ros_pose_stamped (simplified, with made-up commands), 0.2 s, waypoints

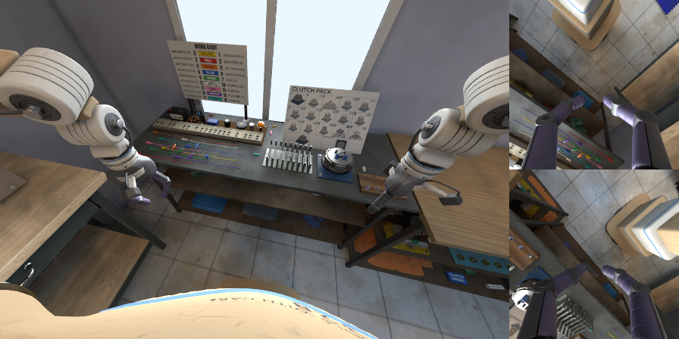R 359 -281 1030, 0 0 -100, -71 71 0, 24, tips 0 -21 146, 0 20 147. L 298 318 1030, 0 0 -100, -65 76 0, 27, tips 0 22 146, 0 -22 147. Base. Head 8 49. Camera 92 11 1436, 64 9 -76, 14 -99 0
right_pose: {position: {x: 0.3595, y: -0.2810, z: 1.0302}, orientation: {x: 0.382, y: -0.924, z: -0.001, w: 0.002}}
right_gripper: {position: 0.0238}
right_thumb: {thumb_x: 0.0000, thumb_y: -0.0206, thumb_z: 0.1460}
right_index: {index_x: 0.0000, index_y: 0.0198, index_z: 0.1467}
left_pose: {position: {x: 0.2981, y: 0.3184, z: 1.0296}, orientation: {x: 0.344, y: -0.939, z: -0.001, w: 0.000}}
left_gripper: {position: 0.0274}
left_thumb: {thumb_x: 0.0000, thumb_y: 0.0225, thumb_z: 0.1458}
left_index: {index_x: 0.0000, index_y: -0.0216, index_z: 0.1465}
base: {forward: 0.0000, left: 0.0000, turn_left: 0.000}
head: {pan: 0.139, tilt: 0.861}

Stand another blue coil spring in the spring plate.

right_pose: {position: {x: 0.3603, y: -0.2811, z: 1.0298}, orientation: {x: 0.382, y: -0.924, z: 0.000, w: 0.003}}
right_gripper: {position: 0.0236}
right_index: {index_x: 0.0000, index_y: 0.0196, index_z: 0.1467}
left_pose: {position: {x: 0.2989, y: 0.3183, z: 1.0293}, orientation: {x: 0.344, y: -0.939, z: -0.001, w: 0.000}}
left_gripper: {position: 0.0279}
left_thumb: {thumb_x: 0.0000, thumb_y: 0.0227, thumb_z: 0.1458}
left_index: {index_x: 0.0000, index_y: -0.0221, index_z: 0.1464}
base: {forward: 0.0209, left: 0.0572, turn_left: -0.101}
